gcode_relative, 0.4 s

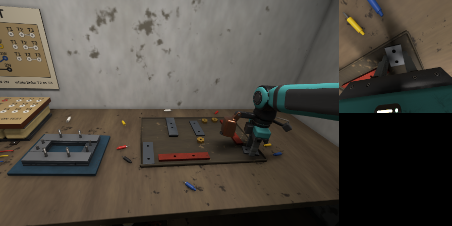R 635 112 20, 0 0 -100, -100 5 0, 39. Camera 53 405 465, 87 6 -48, 11 -99 7

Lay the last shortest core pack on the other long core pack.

G91 G1 X0.1 Y1.4 Z28.3 A-0.1 B0.0 C0.0 S29.4
